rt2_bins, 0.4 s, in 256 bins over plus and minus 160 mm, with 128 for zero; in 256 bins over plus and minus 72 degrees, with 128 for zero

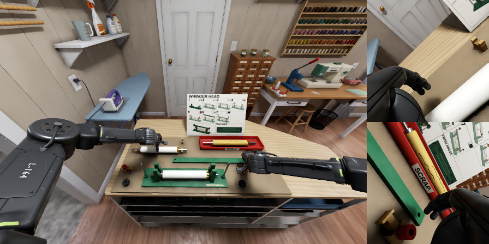R 492 -337 76, 0 -34 -94, 100 0 0, 57, tips 12 4 104, 20 74 105, 5 74 105, -8 34 56, -18 33 50. L 613 154 80, 0 0 -100, -100 1 0, 68, tips 12 1 105, 20 -80 106, 5 -80 105, -9 -34 55, -18 -33 50. Base. Camera 139 0 667, 76 1 -65, 1 -100 0

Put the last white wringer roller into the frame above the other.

0 128 128 128 128 128 128 73 128 128 128 128 128 128 128 128 128 128 128 128 128 128 128 128 128 106 128 128 128 70 128 125 128 128 132 128 128 133 128 128 128 128 128 128 128 128 128 128
